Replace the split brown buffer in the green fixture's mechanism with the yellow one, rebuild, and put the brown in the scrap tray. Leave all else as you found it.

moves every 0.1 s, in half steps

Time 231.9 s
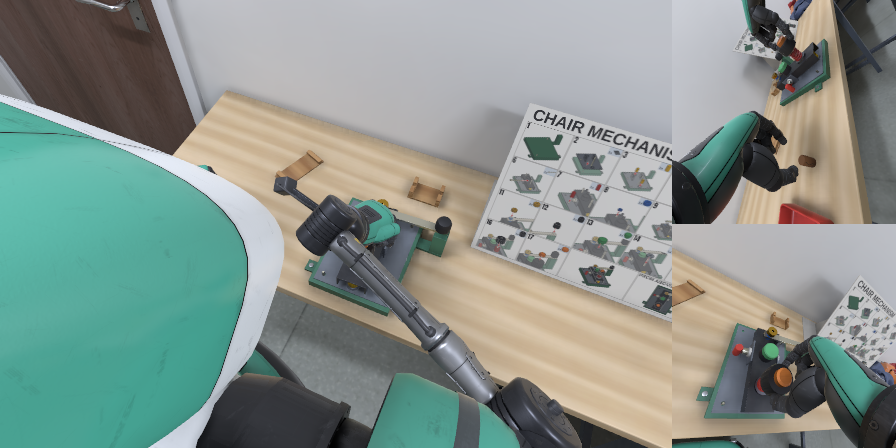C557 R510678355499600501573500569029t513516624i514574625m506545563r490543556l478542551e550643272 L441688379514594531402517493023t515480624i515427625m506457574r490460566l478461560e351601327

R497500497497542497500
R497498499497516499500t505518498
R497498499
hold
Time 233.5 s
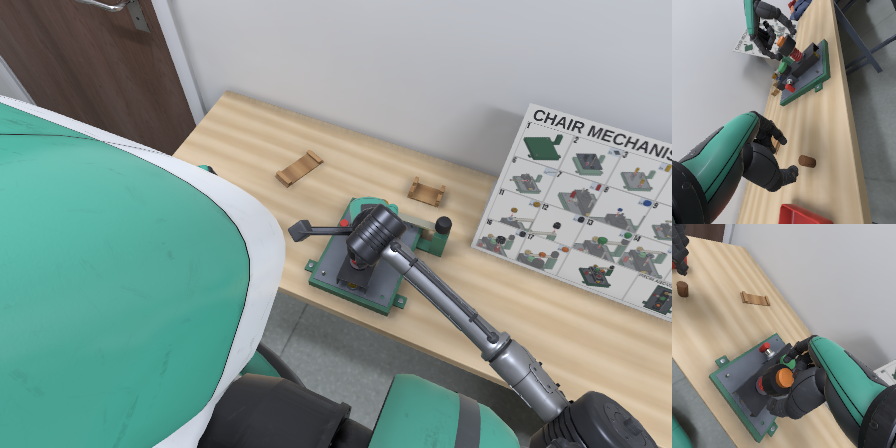C557 R509678355501600499494501600041t515508624i515585625m506543572r490541563l478540556e565633267 L441688379514594531402517493023t515480624i515427625m506457574r490460566l478461560e351601327

R502498504501390502500m500500503r500500502
R499498503501392502500r500500502l500500502e545426522
R499498503500398504500m500500501r500500502e536414546
R503496503499402503500r500500502e516432552
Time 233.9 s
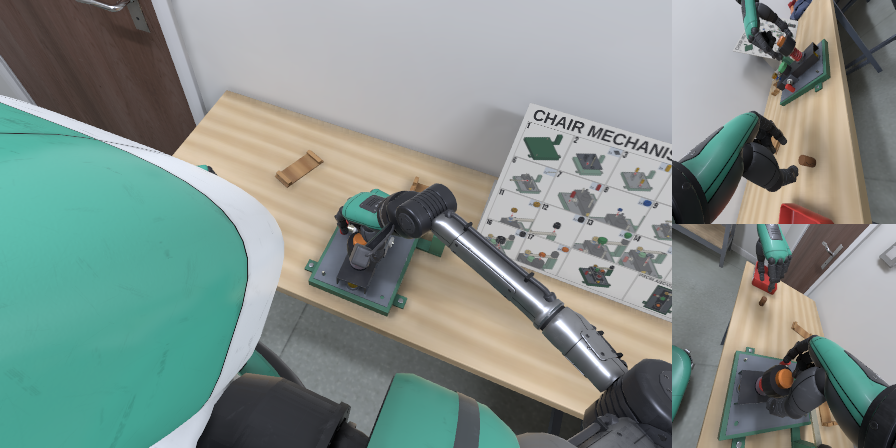C557 R509679355501600499427502568041t515509624i515585625m506543574r490541565l478540559e574619271 L441688379514594531402517493023t515480624i515427625m506457574r490460566l478461560e351601327

R504496505501404502500l501499501
R501498502499402503500
R498498501499396503500
R497498499499392503500
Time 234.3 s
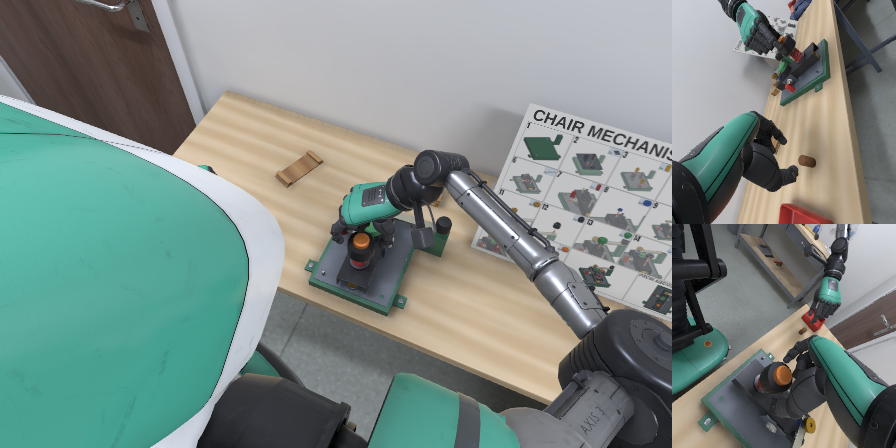C557 R510678356501600500400501503041t515509624i515585625m506543574r490541566l479539560e569616282 L441688379514594531402517493023t515480624i515427625m506457574r490460566l478461560e351601327

R497498499498390501500
R497498497498388501500e431484585
R497498497500388500500e427472583
R498498496499388498500
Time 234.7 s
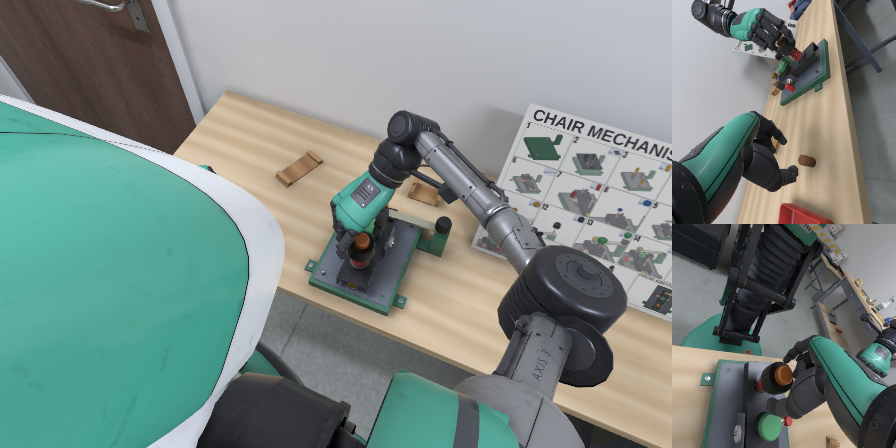C557 R510678355499600501428500430041t515509624i515585625m506543574r490541566l479539560e556613299 L441688380514594531402517493023t515480624i515427625m506457574r490460566l478461560e351601327

R498496496499388498500
R498498496499400498500t500505500i500494500e436478548
R498498496499422498500
R499496498499446498500i500494500
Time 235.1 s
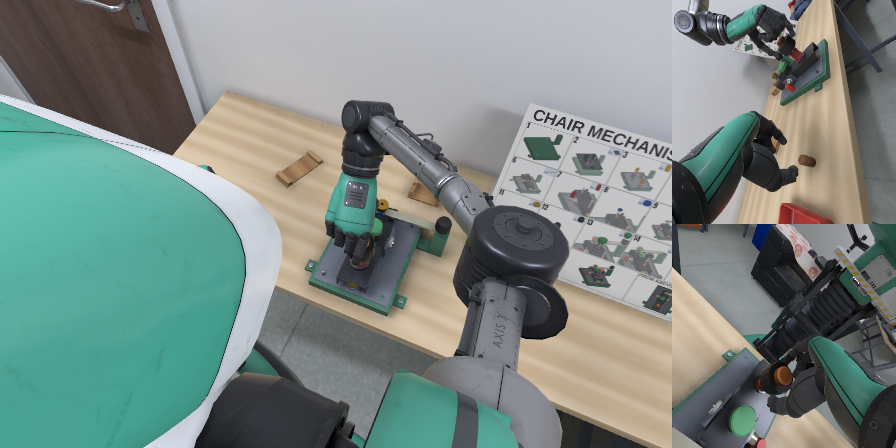C557 R509678355499600500485500401034t515513624i515580625m506543574r490541566l479539560e544609308 L441688379514594531402517493023t515480624i515427625m506457574r490460566l478461560e351601327

R499498498499472498500t500503500i500495500
R502500499499490498500t500503500i500495500
R502500499t500503500i500495500
R500500500499512498500t500504500i500501500
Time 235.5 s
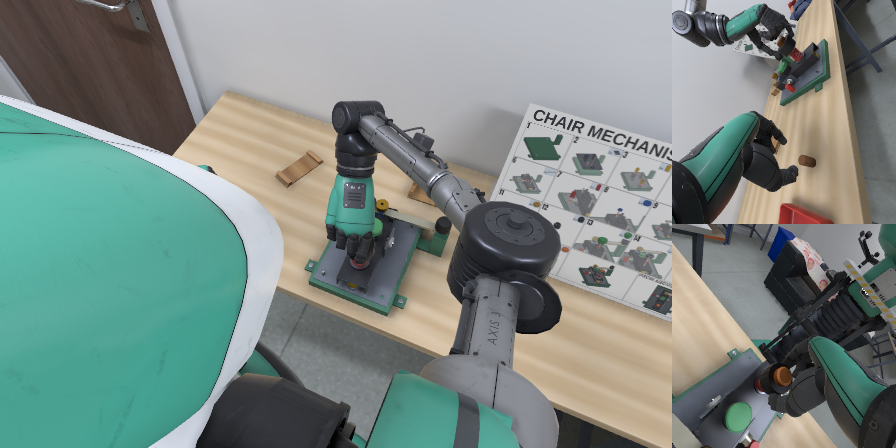C557 R509678355500600500492500400030t515515624i515577625m506543574r490541566l479539560e542608309 L441688379514594531402517493023t515480624i515427625m506457574r490460566l478461560e351601327

R501500502500534500500t500503500i500497500
R501500502500560500500t501509499i501491499m500500498r500500498l500500498
R503500503500586500500t502515498i502483497m500500497r500500497e550512469
R503500503500602500500t502516497i502482496m500500497l501500497
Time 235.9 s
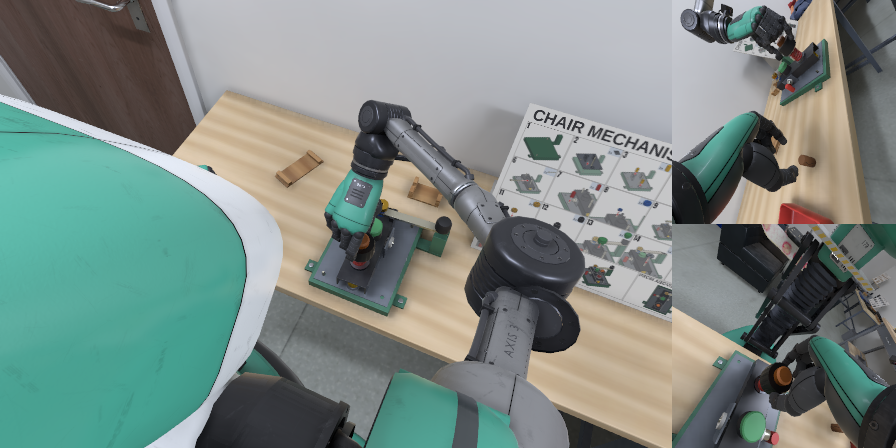C557 R509678355501600500446500416028t514517624i515576625m506543572r490541564l479539558e547611306 L441688379514594531402517493023t515480624i515427625m506457574r490460566l478461560e351601327

R503500503500608500500t502517497i502481496m500500497r500500497
R503500503501610502500m500500497r500500497l501501497e578516430
R503500503501612502500m500500497r500500497
R503500501501612502500m500500497r500500497l500500498
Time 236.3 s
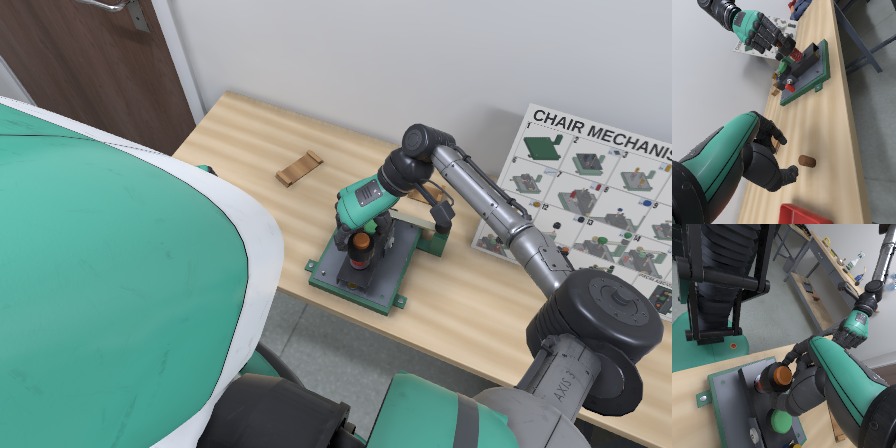C557 R510678356501600499402501479027t515517624i516576625m506543568r490541561l479540555e563614292 L441688379514594531402517493023t515480624i515427625m506457574r490460566l478461560e351601327

R503498501501610502500m500500497r500500497l500500498e563498420
R501498502501608502500
R500500500501604502500m500500497r500501498l500501498e541496434
R497500499503600501500e521528434
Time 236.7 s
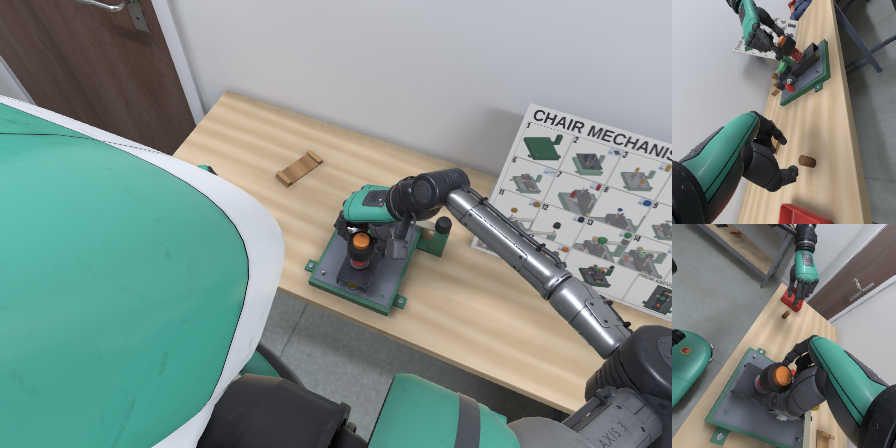C557 R510679356501600499415501553028t515517624i516575625m506543565r491541558l479540552e573613277 L441688379514594531402517493023t515480624i515427625m506457574r490460566l478461560e351601328

R497498497501600502500e497562434
R497500499500602500500t503518497i501483497m500501498r499501499l500501499e479576444
R499500498500604500500
R497498499502608499500
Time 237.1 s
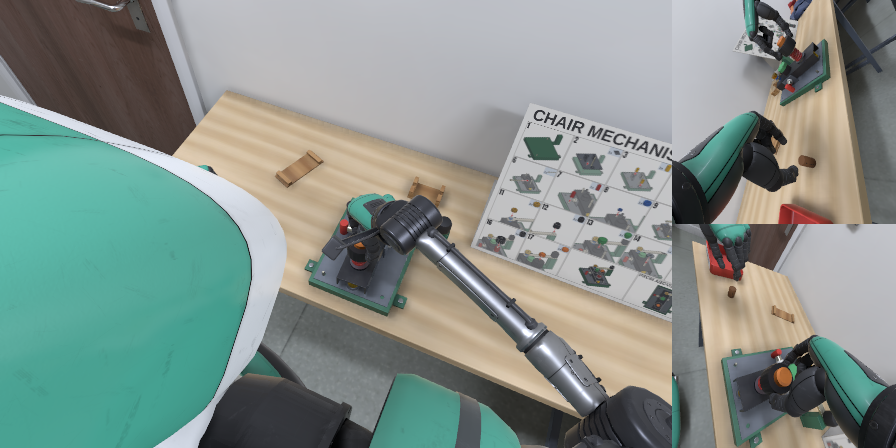C557 R510678355500600499472501596028t514516624i515575625m506544563r490542557l478541551e571626266 L441688379514594531402517493023t515480624i515427625m506457574r490460566l478461560e351601328

R497498499502610499500m500501500r500501499
R497500499501612497500
R497500499499612498500
R495498498499608498500
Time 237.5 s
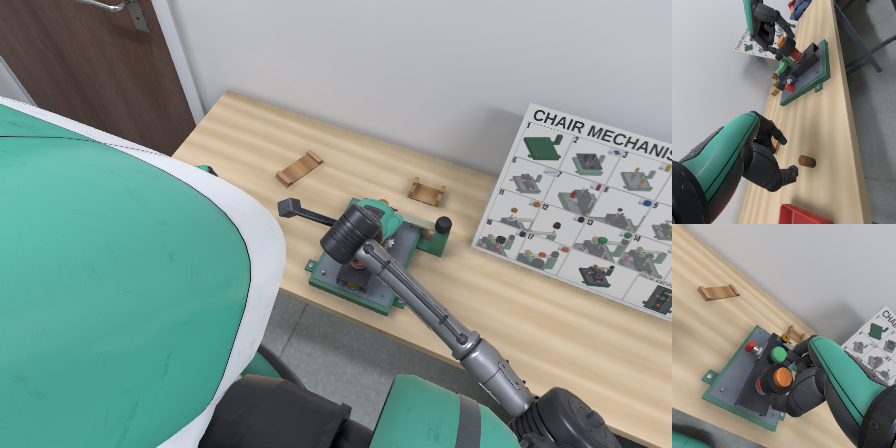C557 R510678355499600500550501587029t514516624i515574625m506545563r490543556l478541551e558638269 L441688379514594531402517493023t515480624i515427625m506457574r490460566l478461560e351601328

R495498498499592498500
R496498500499570498500e437520537
R497498499497538499500
R497498499497514499500
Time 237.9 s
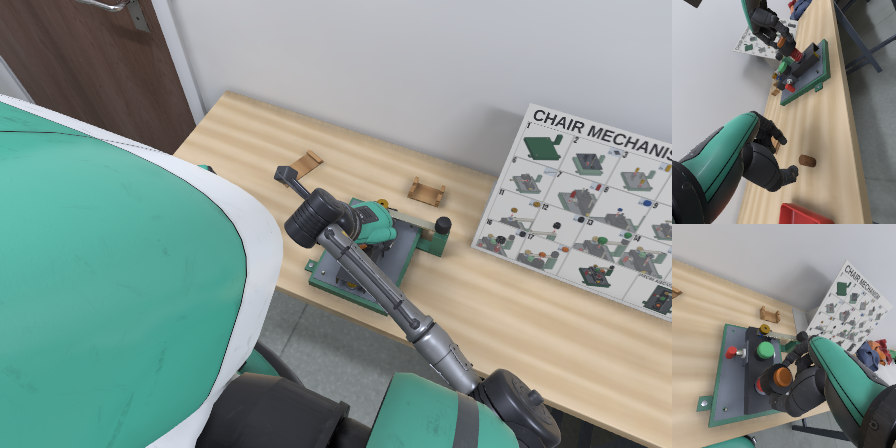C557 R510678355499600500580500559029t514516624i515574625m506545563r490543556l478541551e546644275 L441688379514594531402517493023t515480624i515427625m506457574r490460566l478461560e351601327

hold
hold
R498498501499502498500t503514498i501487498
Rt501505500i500496500
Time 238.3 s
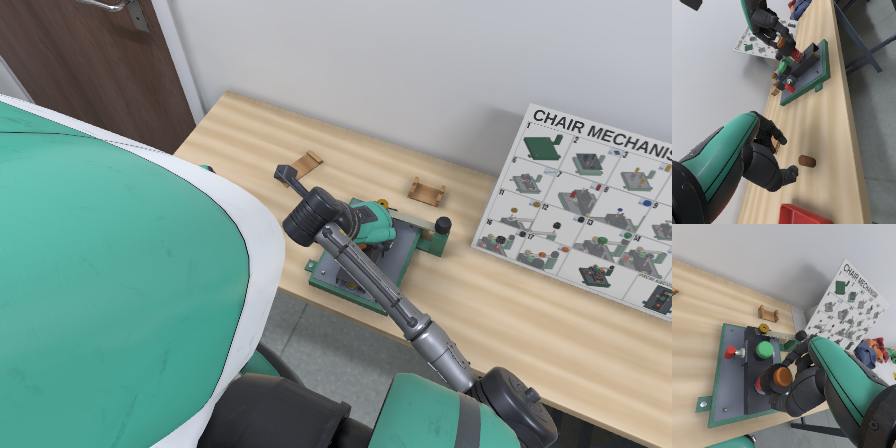C557 R510678355500600500581500558029t515516624i515575625m506545563r490543556l478541551e545644276 L441688379514594531402517493023t515480624i515427625m506457574r490460566l478461560e351601327

R498498501500498500500t500499500i500501500
R498500501500490500500t500499500
R500500500500472500500t500498500i500501500
R500500500500452500500t500498500i500502500
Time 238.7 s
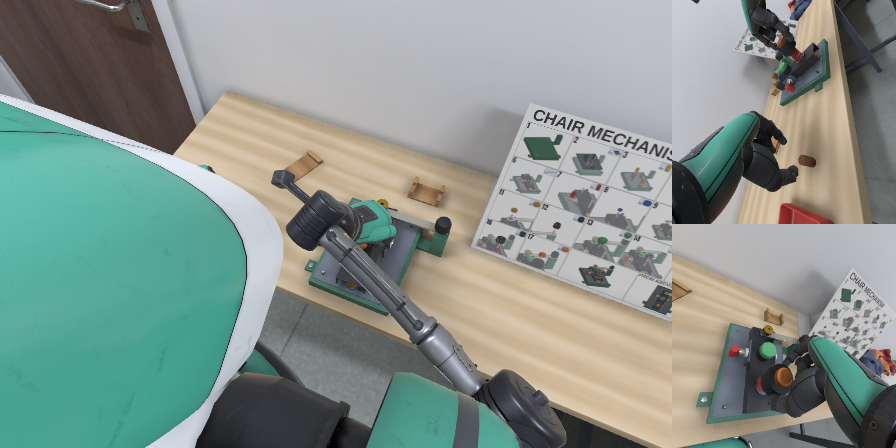C557 R510678355500600500572500569033t514514624i514577626m506545563r490543556l478541551e547643275 L441688379514594531402517493023t515480624i515427625m506457574r490460566l478461560e351601327

R501500502500426500500t500495500i500506500m500499502r500499501l500499501
R501500502500404500500t501494500i501508500m500499505r500499504l501498503e581458462
R501500502500392500500t501496500m500498507l500498505
R501500502499390503500i500503500m500499507r500499507
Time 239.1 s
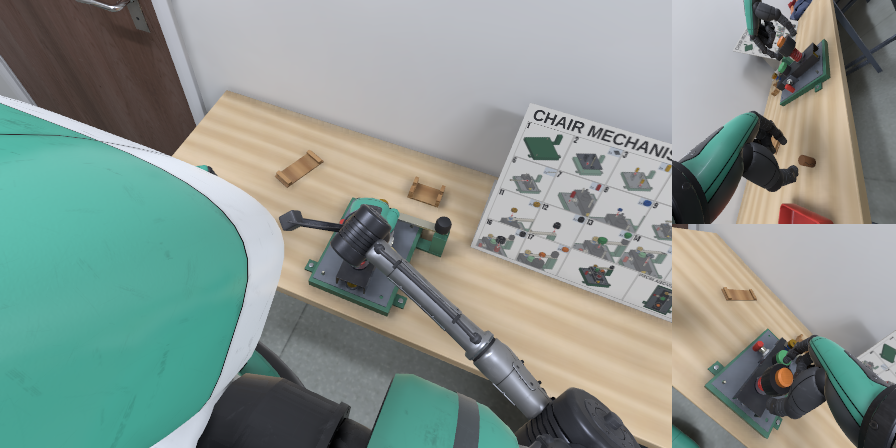C557 R509679355501600499512501599041t515508624i515585626m506543569r490541560l478539555e562636268 L441688379514594531402517493023t515480624i515427625m506457574r490460566l478461560e351601327

R501498502499390503500m500500506r500499505
R501498502501390502500r500499505l501500502
R499498503502392504500r500500502e543426523
R501498502502398504500t500501500m500500501l500500502e536412547
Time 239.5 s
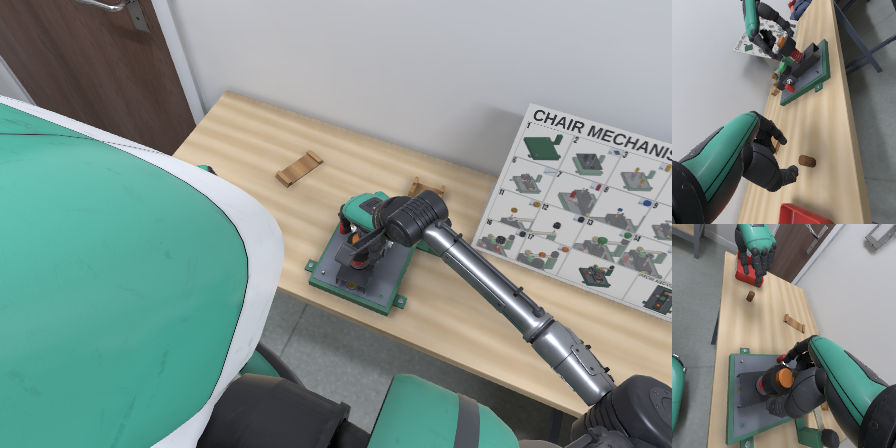C557 R509679355501600499438501579041t515508624i515585626m506544573r490540566l479539557e572623268 L441688379514594531402517493023t515480624i515427625m506457574r490460566l478461560e351601327

R506498504501402502500l500500502e516426556
R503498503499404503500
R499496503499402503500
R498498501499396503500
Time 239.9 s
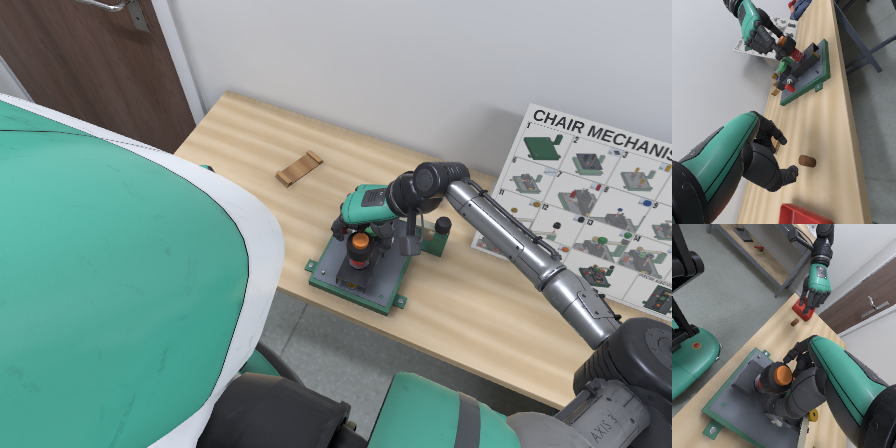C557 R510679356501600500402501520041t515509624i515585626m506543574r490540566l479539559e572614279 L441688379514594531402517493023t515480624i515427625m506457574r490460566l478461560e351601327

R497498499499390503500l500500501
R497498499498388501500
R497498499500390500500e432484583
R498498496499390498500
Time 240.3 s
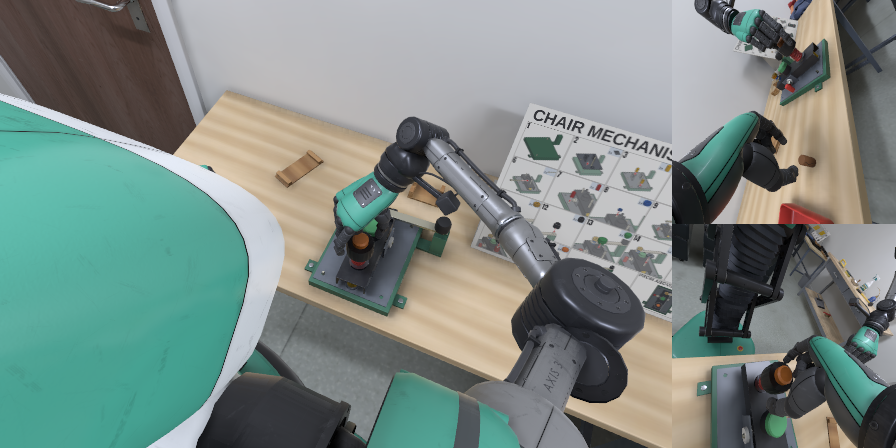C557 R510678356500600501417500444041t515509624i515585626m506543574r490540566l478539560e559614295 L441688379514594531402517493023t515480624i515427625m506457574r490460566l478461560e351601327

R498498496499390498500
R498498496499388498500
R498498496499400498500t500504500i501496500e437478545
R498498496498424496500
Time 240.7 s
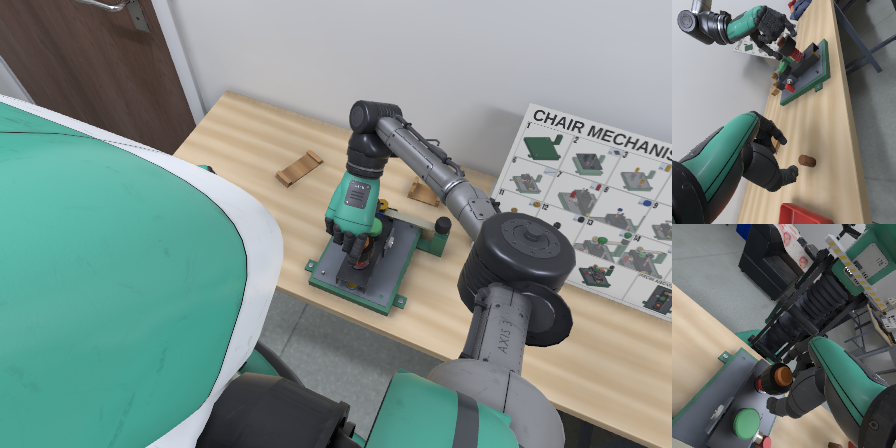C557 R509678355499600500476500403038t515511624i515583626m506543574r490540566l478539560e545610307 L441688380514594531402517493023t515480624i515427625m506457574r490460566l478461560e351601327

R501498497498450496500t500504500i500496500
R502500499499474498500t500504500i500496500
Ri500495500
Rt500503500i500495500
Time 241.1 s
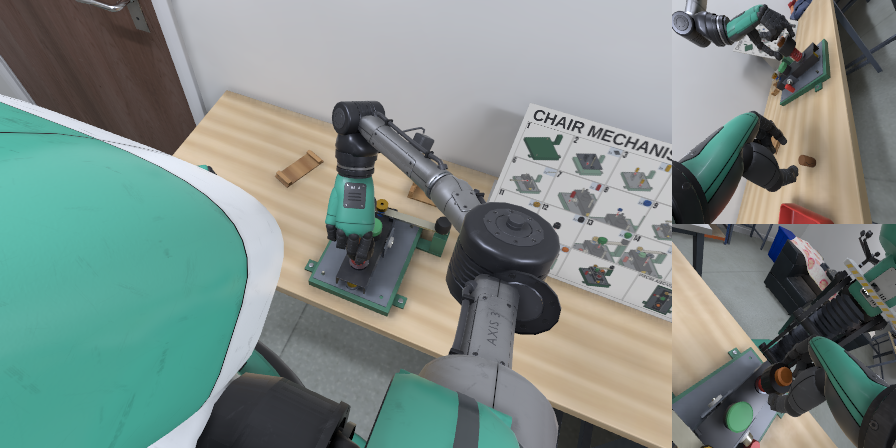C557 R509678355500600500493500400031t515515624i515578626m506543574r490540566l478539560e542609309 L441688379514594531402517493023t515480624i515427625m506457574r490460566l478461560e351601327

R499498498499514498500t500504500i500495500
R500498500500536500500i500499500
R501500502500562500500i500496499
R503500503500588500500t502510499i501489498m500500498r500500498l501500498e550514469
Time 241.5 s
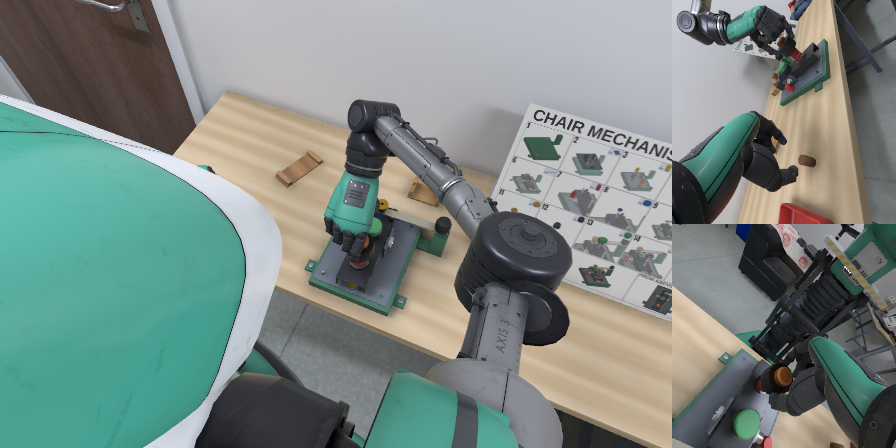C557 R509678355501600500462500408029t515516625i515577625m506544574r490540566l478539560e545610307 L441688379514594531402517493023t515480624i515427625m506457574r490460566l478461560e351601327

R503502503500604500500t502516497i502482496m500500497r500500497
R503500503500610500500t502516497m500500497l501500497
R503500503501610502500t502517497i502481496m500500497r500500497l501500497e578514428
R503498503501610502500m500500497r500500497
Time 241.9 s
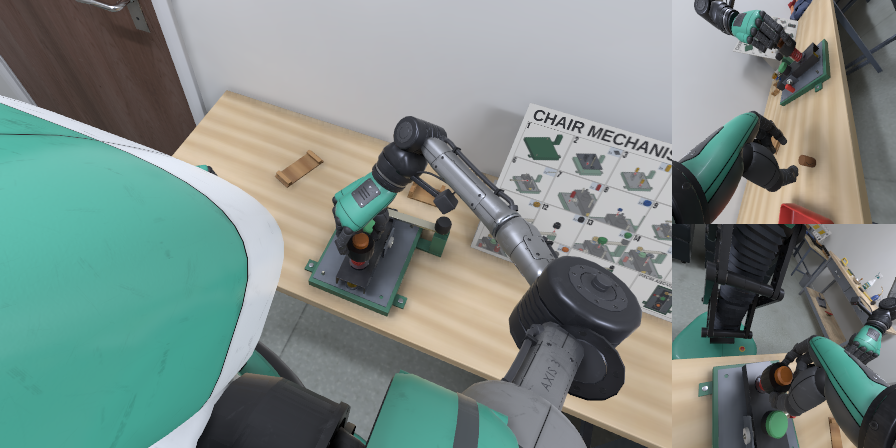C557 R509679355501600499408501462027t515518624i516576625m506544570r490540562l479539556e559614296 L441688379514594531402517493023t515480624i515427625m506457574r490460566l478461560e351601327

R503498503501612502500t502516497m500500497r500500497l500500498
R503498501501612502500m500500497r500500497l500500498
R503498501503606501500e554492426
R501498502503598501500m500500497r500501497l500501498
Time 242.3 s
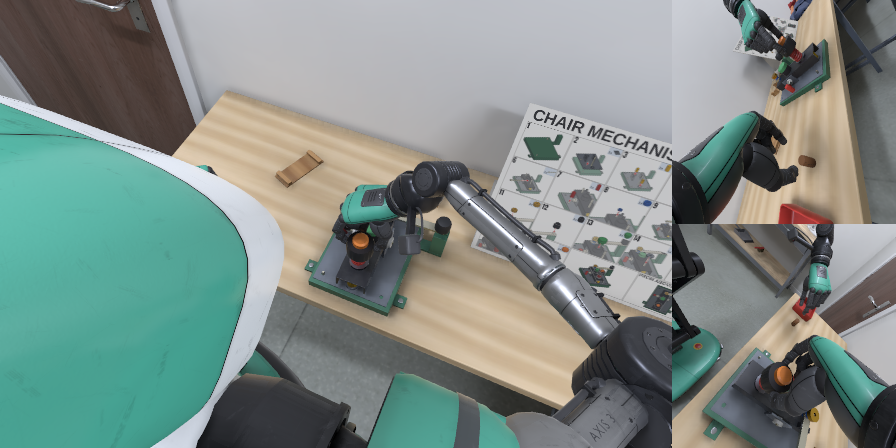C557 R510679356501600499407502538027t516518624i516576625m506544567r491540559l479539554e571614280 L441688379514594531402517493023t515480624i515427625m506457574r490460566l478461560e351601327

R500498500501594502500e527502447
R497498499501594502500m500500497l500501498e506538445
R497498499501594502500e482574445
R500498500502600499500i501483497m500501498r499501499l500501499e464586453
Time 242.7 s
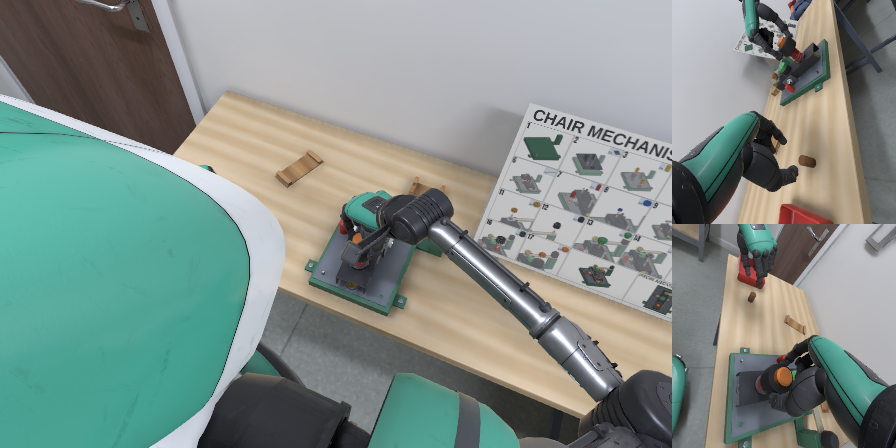C557 R510679355500600499451501587028t515516624i516575625m506544563r491541557l479540552e573621269 L441688379514594531402517493023t515480624i515427625m506457574r490460566l478461560e351601328

R502498499502608499500
R499498498502612499500
R499498498500612500500
R499498498499610498500
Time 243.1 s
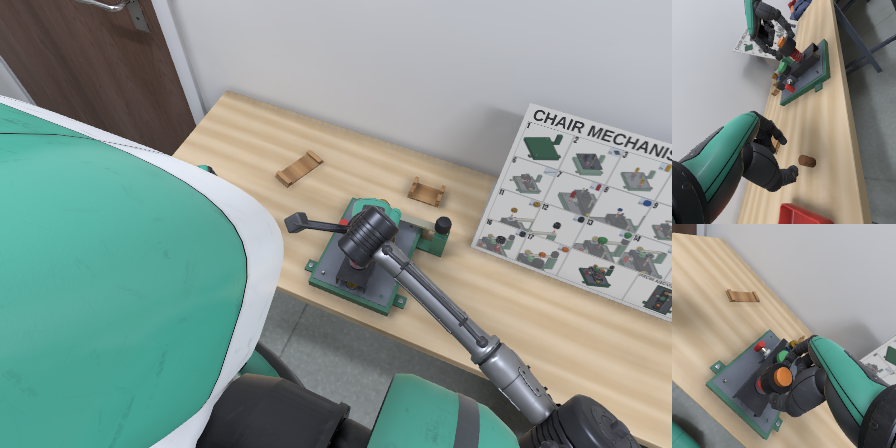C557 R510679355499600500528501596028t515516624i516575625m506545562r490542556l478541551e562636266 L441688379514594531402517493023t515480624i515427625m506457574r490460566l478461560e351601327

R499498498499610498500t503518497r500501499
R499498498499596498500e420538546
R498498496498574496500
R497498499497544497500
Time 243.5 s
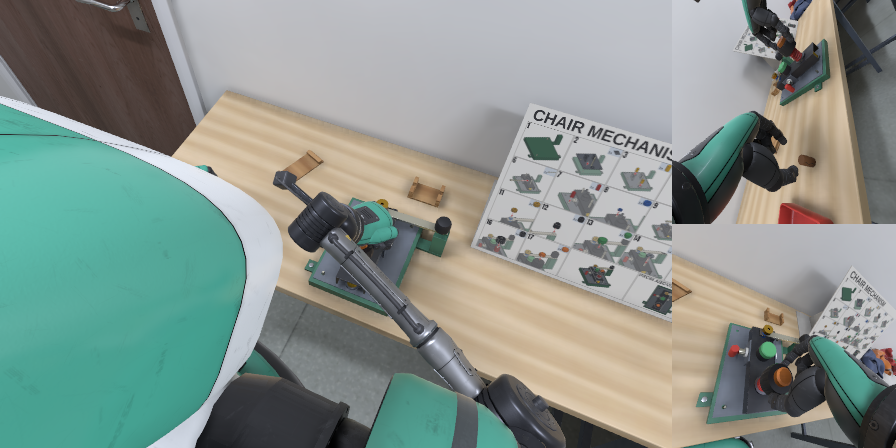C557 R510678355500600500578500562029t515516624i516575625m506545562r490543556l478541551e547644274 L441688379514594531402517493023t515480624i515427625m506457574r490460566l478461560e351601328

R497498499497518499500
hold
hold
hold
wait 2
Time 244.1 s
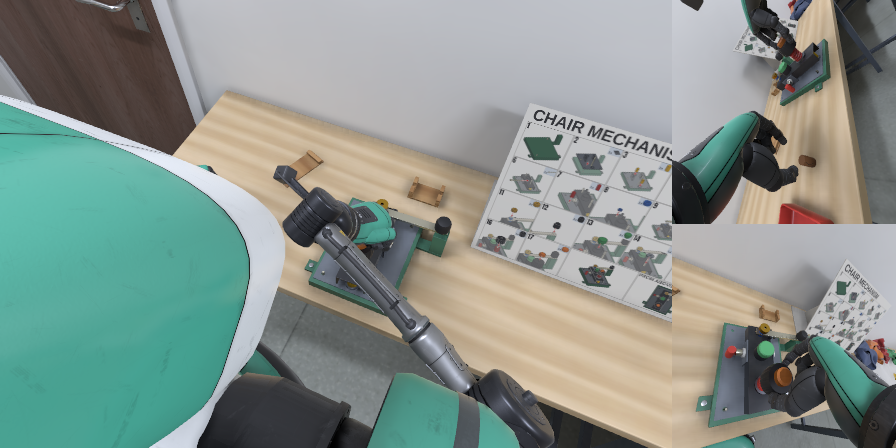C557 R510678355500600499581500559028t515516624i516575626m506545562r490543556l478541551e544645275 L441688379514594531402517493023t515480624i515427625m506457574r490460566l478461560e351601328

hold
R498498501500502500500t502511498i501490498
Rt500502500i500498500
R500496500500498500500t500499500i500501500
R500498500500490500500t500498500i500501500
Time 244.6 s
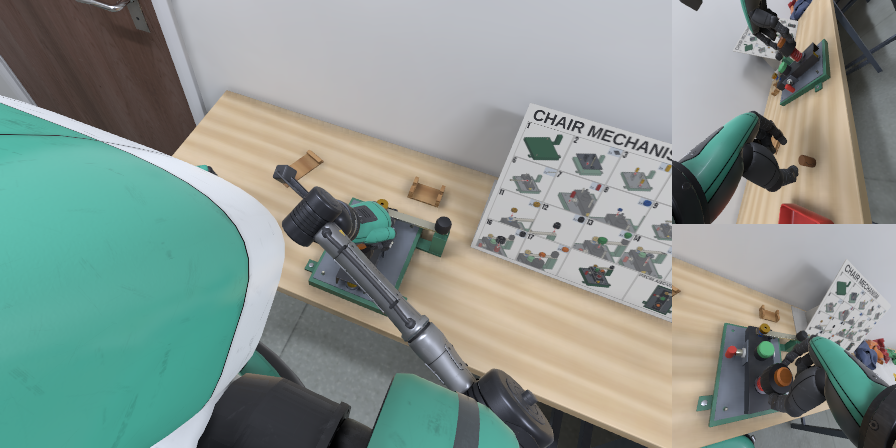C557 R510678355500600499580500560031t515515624i516577626m506545562r490543556l478541551e544645276 L441688379514594531402517493023t515480624i515427625m506457574r490460566l478461560e351601328

R500498500500474500500t500498500i500501500
R500500500500452500500t500498500i500502500
R501500502500424500500t500494500i500508500m500499503r500499502l500499502e569470467
R501500502500402500500i500507500m500499506r500499503l501497503
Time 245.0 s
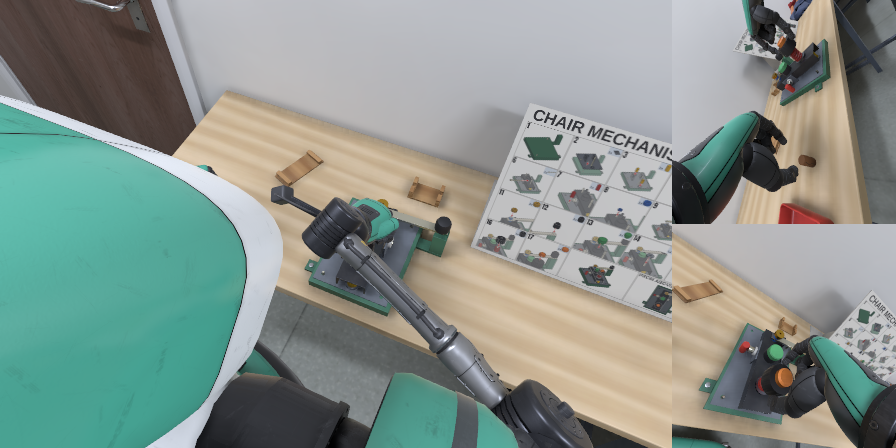C557 R509678355501600499549501587037t515511624i516582626m506544564r490542557l478541552e553642272 L441688379514594531402517493023t515480624i515427625m506457574r490460566l478461560e351601327

R501500502500392500500m500500507r500498507l501498505
R501500502501390502500m500500506r500499506e576442469
R501500502501390502500m500500506l500500503
R501500502501392502500r500500502
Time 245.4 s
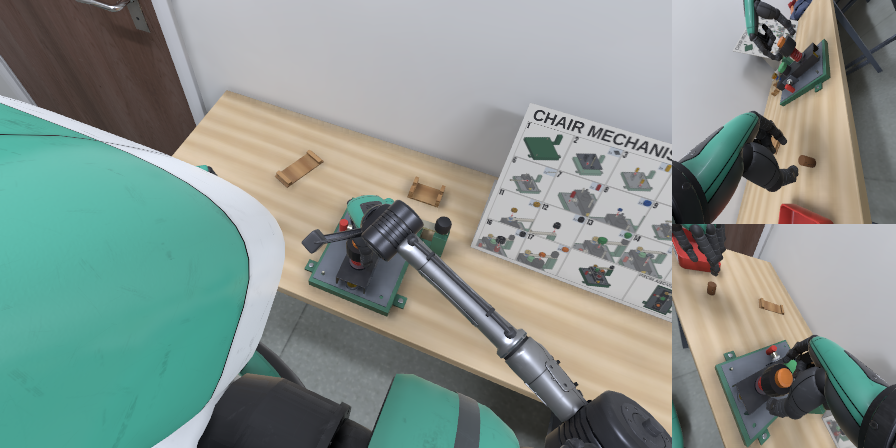C557 R509679355502600499472502596041t515508624i516585626m506544573r490540563l479539557e568630266 L441688379514594531402517493023t515480624i515427625m506457574r490460566l478461560e351601327

R501498502502394504500r500500502l500500502e538440516
R501498502500398504500r500500502e530434537
R503498501499400503500r500500502l501500502e514442551
R503498503501400502500
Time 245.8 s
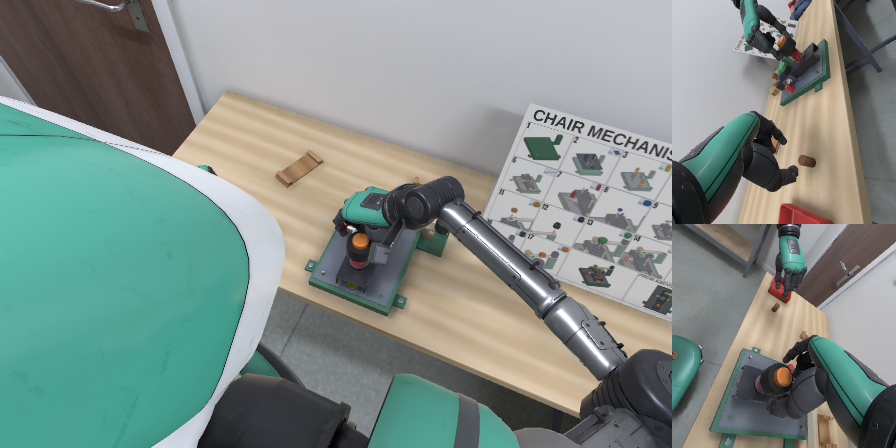C557 R510679355502600500415502552041t515508624i516585626m506544574r490540566l479539559e573618273 L441688379514594531402517493023t515480624i515427625m506457574r490460566l478461560e351601327

R501500502499398503500
R497500499499394503500
R497498499498390501500
R497498499498388501500e436484587
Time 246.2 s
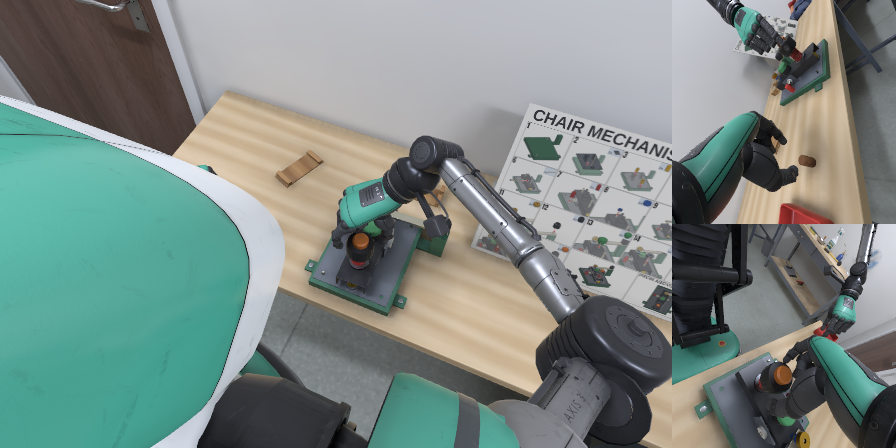C557 R510678356500600500402501479041t515508624i516585626m506544574r490540566l479539560e565617287 L441688379514594531402517493023t515480624i515427625m506457574r490460566l478461560e351601328

R497500497498390501500
R498498496500390500500
R498500496499388498500
R498498496499388498500
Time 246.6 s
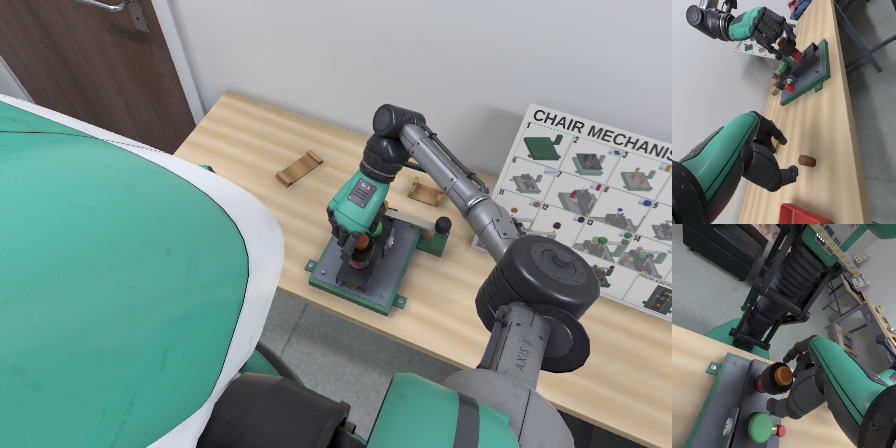C557 R509678355499600501447500415041t515508624i516585626m506544574r490540566l479539560e551614302 L441688379514594531402517493023t515480624i515427625m506457574r490460566l478461560e351601327

R498498496499404498500t500505500i499496500e441476546
R500498496498426496500
R501498497498452496500t500505500i500496500
R501500497499476498500t500504500i500496500
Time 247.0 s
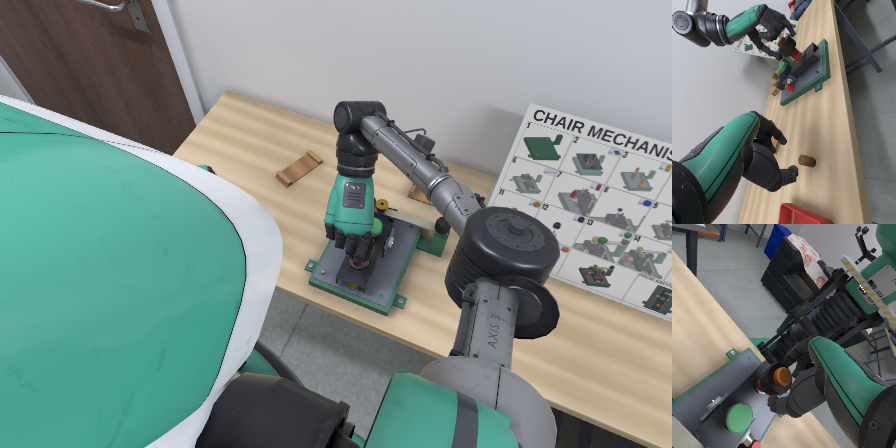C557 R509678355500600500492500400034t515513624i515581626m506544574r490540566l479539560e542610309 L441688379514594531402517493023t515480624i515427625m506457574r490460566l478461560e351601327

R502500499t500503500i500495500
R500500500500502500500t500503500i500495500
R500500500500518500500t500499500i500494500
R500500500500538500500t501500500i500497500
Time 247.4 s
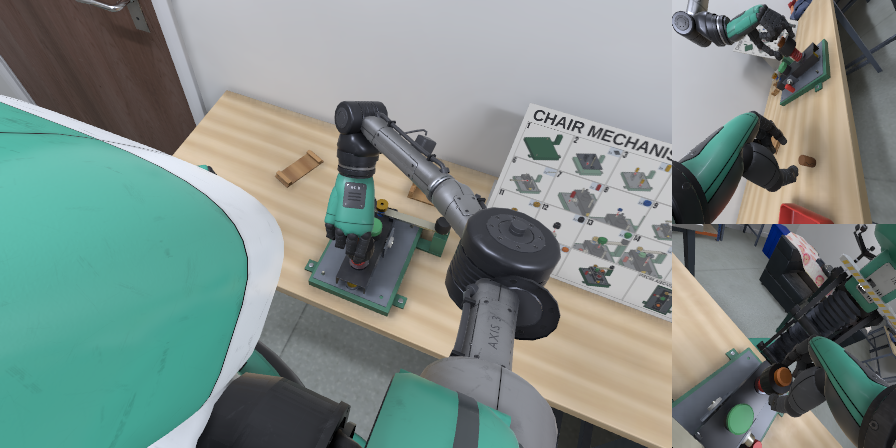C557 R509678355500600500485500401031t514514624i515576626m506544574r490540566l479539560e542610308 L441688379514594531402517493023t515480624i515427625m506457574r490460566l478461560e351601327

R501500502500564500500t501507499i501492498m500500499r500500499l500501499
R502500504500590500500t501515498i501485497m500500497r500500497l500500497
R503500503500604500500t501517497i502482496e566518451
R503500503500610500500m500500497r500500497l501500497
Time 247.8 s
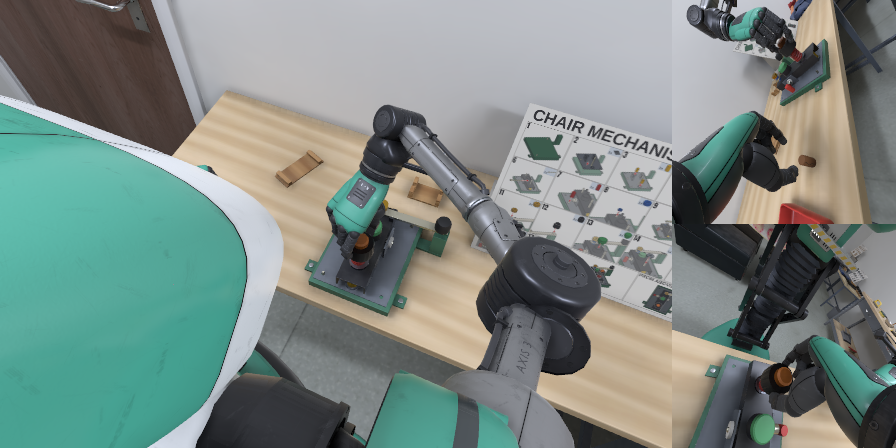C557 R509678355501600500428500430028t515517624i515576625m506544571r490540563l479539557e551614302 L441688379514594531402517493023t515480624i515427625m506457574r490460566l478461560e351601327

R503500503500610500500t501516497i502481496m500500497r500500497l501501497
R503500503501612502500m500500497e573514422
R503498503501612502500m500500497r500500497l500500498
R503498503501610502500t501516498m500500497l500500498
